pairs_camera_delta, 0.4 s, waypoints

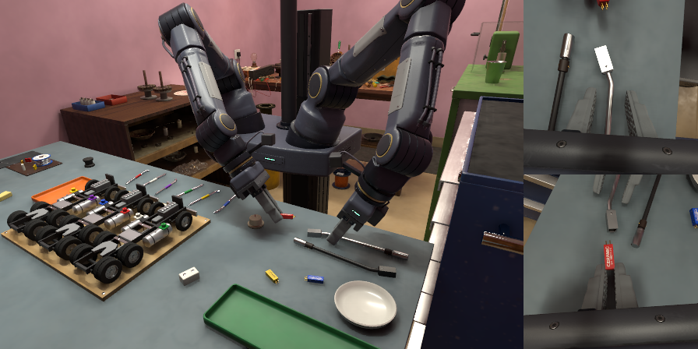R 33 89 733, 59 81 4, -21 20 -96, 9. L 157 122 700, -36 71 61, 52 -39 76, 32. Camera 426, -4 -91 -42

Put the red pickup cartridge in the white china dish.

R: position x=+7 y=-11 z=-17 rotation rx=-2.6 ry=+7.8 rz=-0.8 grip=-9 | L: position x=-14 y=-50 z=-24 rotation rx=-4.7 ry=-4.6 rz=+3.9 grip=+1
